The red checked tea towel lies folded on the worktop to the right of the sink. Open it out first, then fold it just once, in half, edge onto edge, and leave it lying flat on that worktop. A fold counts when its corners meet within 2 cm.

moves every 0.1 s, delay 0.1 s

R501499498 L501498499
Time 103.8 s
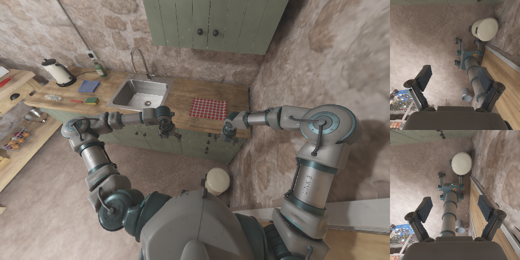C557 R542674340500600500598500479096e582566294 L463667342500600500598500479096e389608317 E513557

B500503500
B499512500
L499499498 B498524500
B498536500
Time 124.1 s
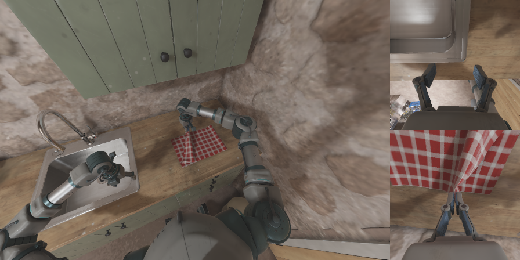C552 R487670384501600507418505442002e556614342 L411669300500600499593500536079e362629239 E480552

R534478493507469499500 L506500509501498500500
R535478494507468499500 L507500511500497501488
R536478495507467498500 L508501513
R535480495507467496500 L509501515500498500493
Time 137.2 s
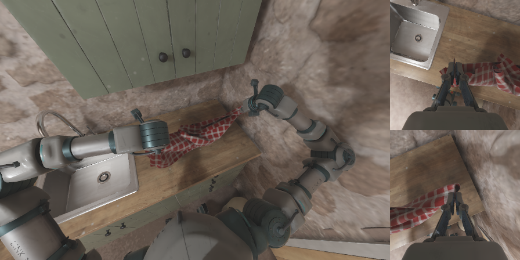C552 R559611370497580560600500505002e623606304 L454607321461579547577500563002e400563267 E480552

R508452476505505499500 L501453473504495503500e517466464
R508452476505505499500 L501457475503495503500e515476473
R507454477504505499500 L502461478503496503500e513484481
R506458480504504499500 L502466482503497503500e512488486
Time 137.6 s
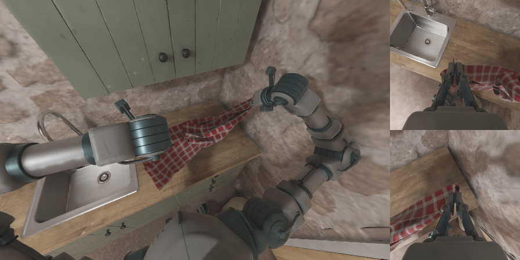C552 R563591360502575566600500497002e621600304 L454587310454575548573500569002e406548251 E480552

R505463483503503500500e498479493 L502471485502497502500e511490489
R505470486503503500500e501478487 L502476488501497502500
R504476487e501483488 L502481490501498502500
R502487492501501500500e501492493 L501489494
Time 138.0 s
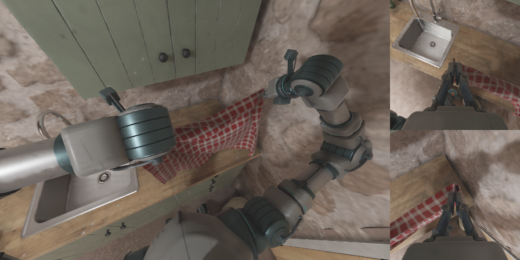C552 R566575353505572569600500492002e620591302 L456574303450572548570500572002e411543245 E480552

hold
R498498500
hold
hold
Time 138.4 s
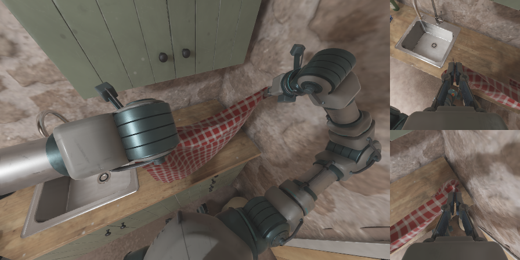C552 R567572351506571570600500491002e620588300 L456572302449571549569500572002e412542244 E480552

hold
R499498497
L499499497
hold
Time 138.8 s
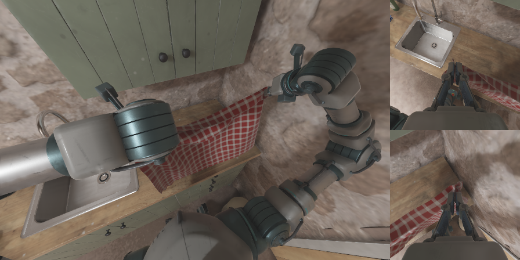C552 R567572351506571570600500491002e620588300 L456572302449571549569500572002e412542244 E480552

hold
hold
hold
hold
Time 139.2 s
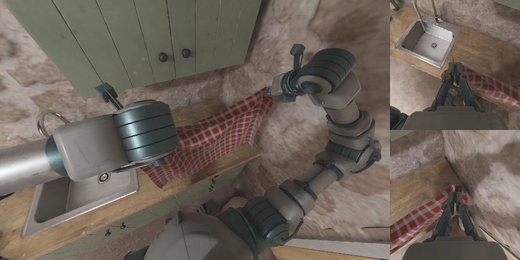C552 R567572351506571570600500491002e620588300 L456572302449571549569500572002e412542244 E480552

hold
hold
hold
hold
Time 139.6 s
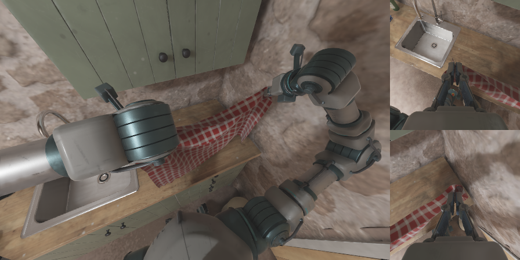C552 R567572351506571570600500491002e620588300 L456572302449571549569500572002e412542244 E480552

hold
hold
hold
hold
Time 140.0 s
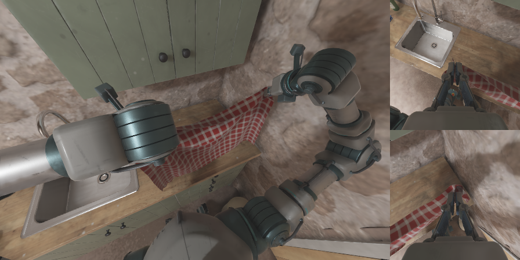C552 R567572351506571570600500491002e620588300 L456572302449571549569500572002e412542244 E480552

hold
R503498499501498500500 L497499498500502500500
R507498501501495500500 L495498497500504500500
R509498502500495500500 L494498496500504500500
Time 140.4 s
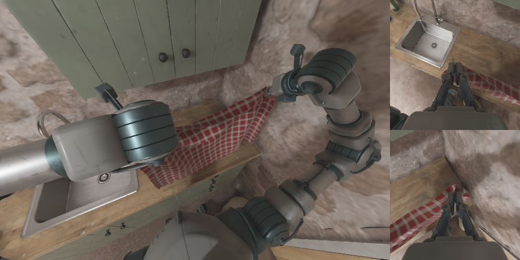C552 R567572351505571570600500493002e620589300 L456572302449571549570501571002e411543244 E480552

R507499501500496500500 L495498496500504500500
R503499500 L497499497
hold
R500498498500500499500
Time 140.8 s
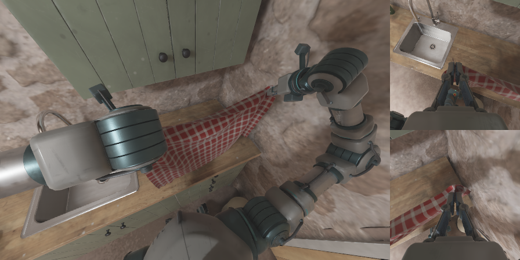C552 R571572353500571570600501499002e622592299 L454572301452571552574501567002e407544243 E480552

hold
R499498498
hold
hold
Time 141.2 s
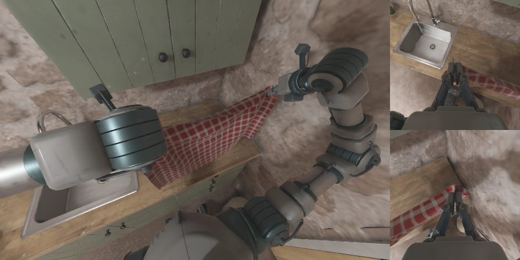C552 R571572353501571570600500499002e622592299 L454572301452571552574501567002e407544243 E480552

hold
hold
hold
hold
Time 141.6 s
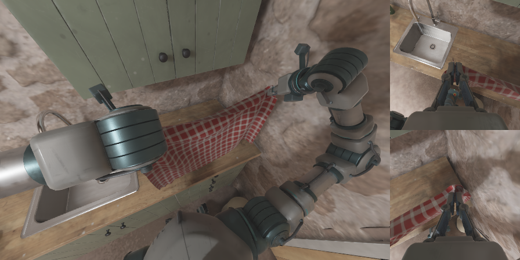C552 R571572353501571570600500499002e622592299 L454572301452571552574501567002e407544243 E480552

hold
hold
hold
hold
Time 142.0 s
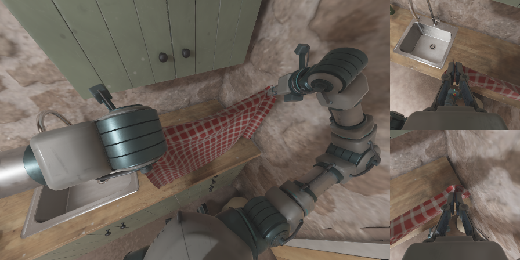C552 R571572353501571570600500499002e622592299 L454572301452571552574501567002e407544243 E480552

hold
hold
R498508505 L495509504500500499500
R497520512499500500500 L491521512
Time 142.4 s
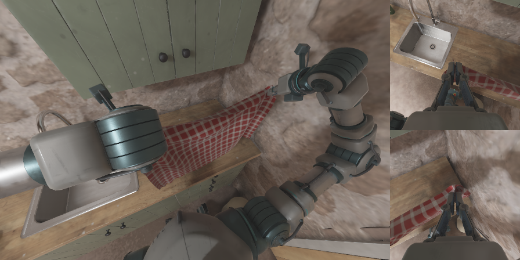C552 R571572353501571570600500499002e622592299 L454572301452571552574501567002e407544243 E480552

R495530519 L488530519499500499500
R493535523499499500500 L487535524499500499500
R490538525498499500500 L486538528499500498500e490516519
R488538526498500500500 L485539529499501498500e490517520
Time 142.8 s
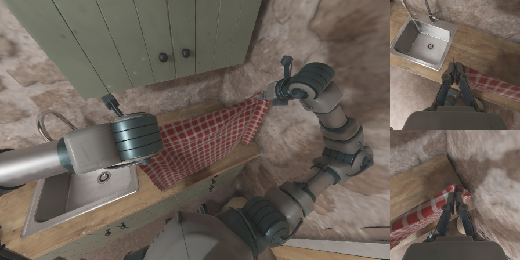C552 R569585361501572569600500499002e624598299 L450585310453572551574501567002e403549249 E480552

R487537526498500500500 L484538530498501498500e490519522
R487537527498500500500 L484538532498501498500e491521523
R486537528498500500500 L485537533499502498500e492522522
R486537528497500501500 L485537533499502498500
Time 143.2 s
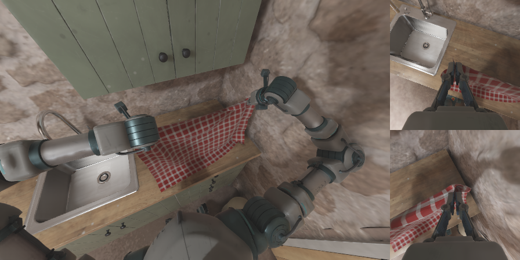C552 R564603374501575566600500499002e623601302 L443602324456575549574501567002e398557258 E480552

R487536528497500501500e492500512 L485537532498502498500
R487536528498500500500e490498513 L485537532498502498500
R487536528498499500500e488498515 L485537532498502498500
R487537528497499500500 L484538532498502497500
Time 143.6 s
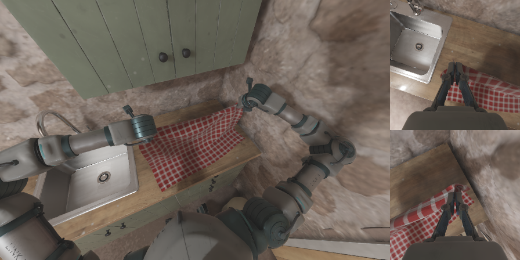C552 R558620386501578562600500499002e619601307 L437619339459578547576501565002e395567267 E480552

R487537529497500500500 L485537533498503497500
R487538529497500500500 L485538533498504497500
R487537529497499500500 L484538533498504498500
R487536528498499500500 L485537532498504498500
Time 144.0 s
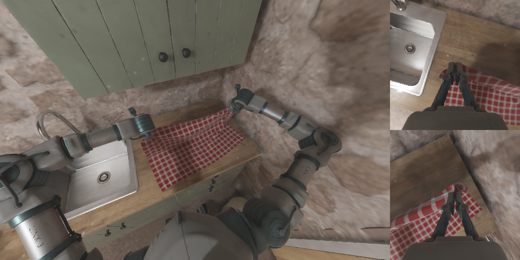C552 R552638400500582557600500500002e612601315 L431637354464582545578501562002e393579275 E480552

R487537528498499500500 L486538531498504498500
R487537528498499500500 L485538531499504498500
R487537528497499500500 L485537531499504498500
R488536528497499500500e467508523 L486536530498504498500
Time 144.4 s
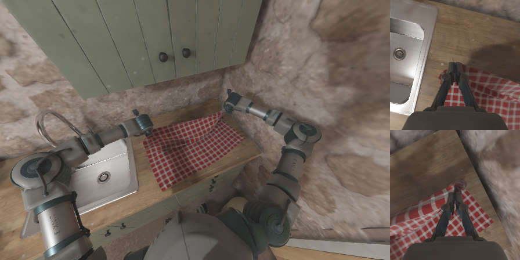C552 R546655413500585553600500501002e602604325 L424655368469585543582501558002e394592282 E480552

R488533526498498500500e468512521 L487535528498504498500
R489531524499498500500e468517520 L488532526499504499500
R490529522499498500500e468516517 L489529524500504499500
R490526521499498500500e467518515 L490527522500504499500e509518508
